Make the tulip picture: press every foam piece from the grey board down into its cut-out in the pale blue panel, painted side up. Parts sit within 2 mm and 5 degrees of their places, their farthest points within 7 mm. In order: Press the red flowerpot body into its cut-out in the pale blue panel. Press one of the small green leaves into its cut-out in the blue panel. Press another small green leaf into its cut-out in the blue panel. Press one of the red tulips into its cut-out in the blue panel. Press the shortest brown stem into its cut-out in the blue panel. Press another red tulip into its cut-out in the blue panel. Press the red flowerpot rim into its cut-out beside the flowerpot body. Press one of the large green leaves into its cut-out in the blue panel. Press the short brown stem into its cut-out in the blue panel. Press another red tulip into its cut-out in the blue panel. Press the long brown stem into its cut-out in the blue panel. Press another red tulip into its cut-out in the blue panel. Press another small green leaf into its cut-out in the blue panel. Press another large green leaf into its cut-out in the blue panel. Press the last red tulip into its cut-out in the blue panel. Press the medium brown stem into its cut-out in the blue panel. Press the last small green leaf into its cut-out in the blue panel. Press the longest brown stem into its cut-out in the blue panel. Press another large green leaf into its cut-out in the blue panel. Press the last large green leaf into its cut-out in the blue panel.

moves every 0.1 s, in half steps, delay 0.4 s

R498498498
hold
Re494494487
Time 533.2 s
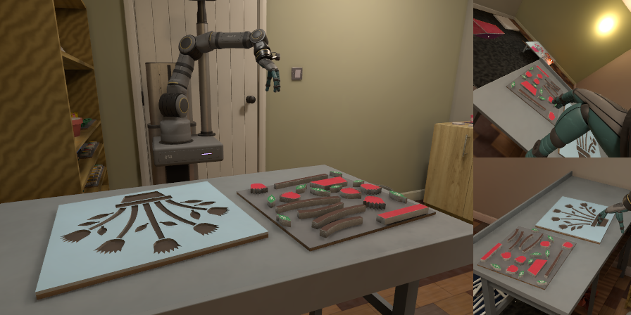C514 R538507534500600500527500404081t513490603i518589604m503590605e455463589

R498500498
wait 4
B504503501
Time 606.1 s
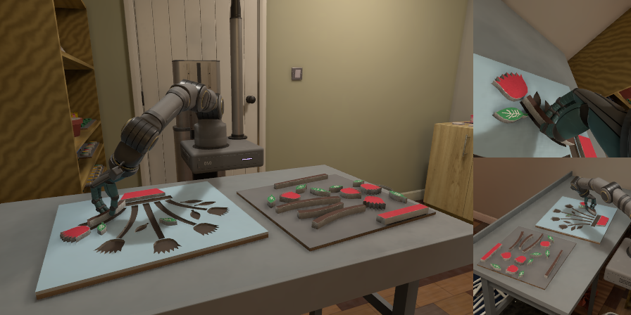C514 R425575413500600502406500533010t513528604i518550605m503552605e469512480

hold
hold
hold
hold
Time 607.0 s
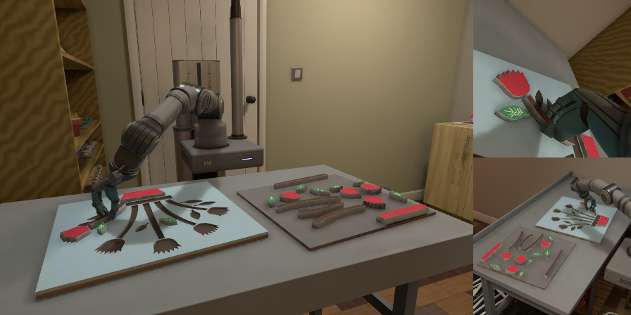C514 R425577413500600502406500534010t513529604i518550605m503552605e469513480

Ri500501500m500501500
Rt500498500i500502500m500502500
Rt500498500m500502500
hold
R500498500i500501500
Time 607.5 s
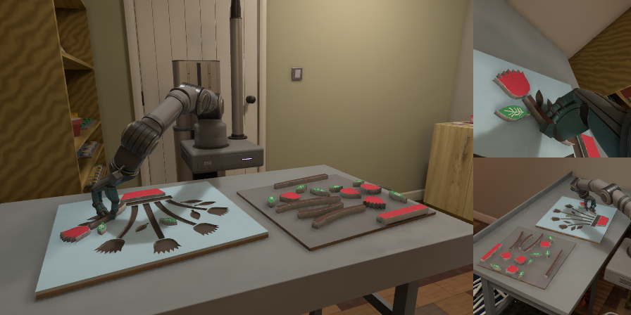C514 R425577413500600503406500534012t513527604i518551605m503552605e469513480

Rt500499500i500501500
Rt500499500i500501500
R500498500
R500494500t500499500i500501500
R500486500
R502480500
R502476502
R505478503498500500500
R511482504
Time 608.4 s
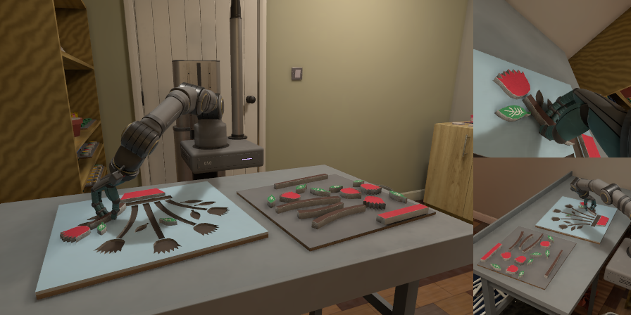C514 R425577413500600502406500534016t512525604i518554605m503554605e469512480

R517490506496500501500
R519496506
R515504505
R509510504
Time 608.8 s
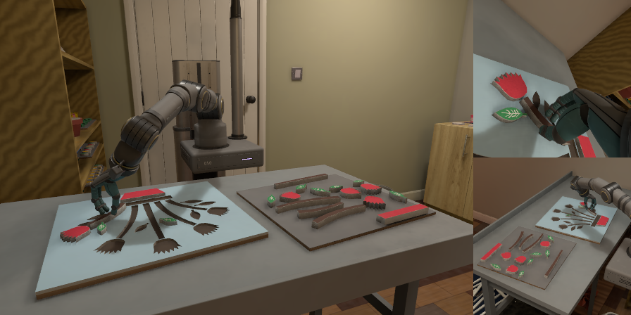C514 R426573413500600502406500534017t512525604i518554605m503554605e469509481

R504518501
R502520500
R502522498
R502522498
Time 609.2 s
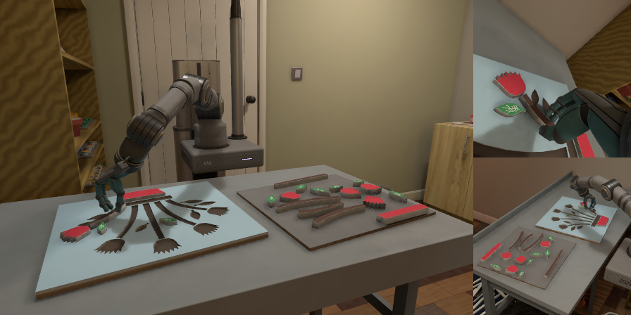C514 R428573414500600500406500534017t512525604i518554605m503554605e472505481

R502524498
Rm500501500
R502514500
R500502500m500501501
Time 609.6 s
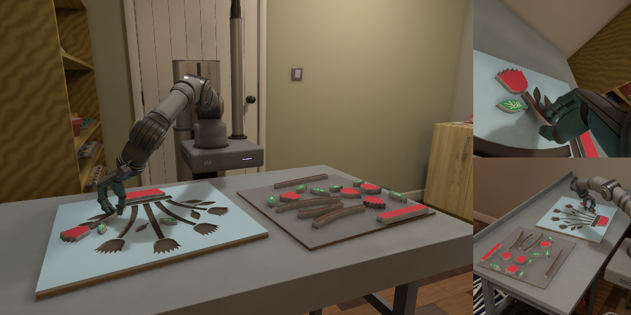C514 R428575414499600500406499534016t512525604i518553605m503554605e472507481

R500488502i499502501
R500476502
R498464502
R498460500
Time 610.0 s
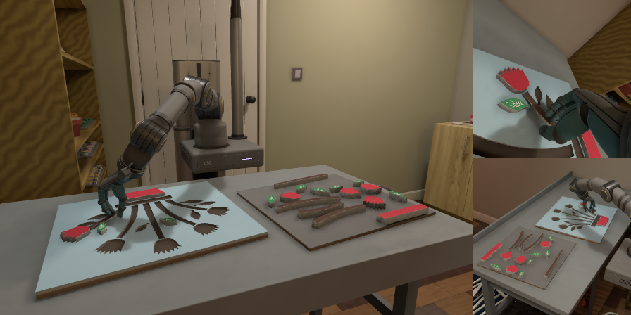C514 R429576414499600500406499534016t512525604i518553605m503554605e472507481

R500468500i501500500
R500480500
hold
hold
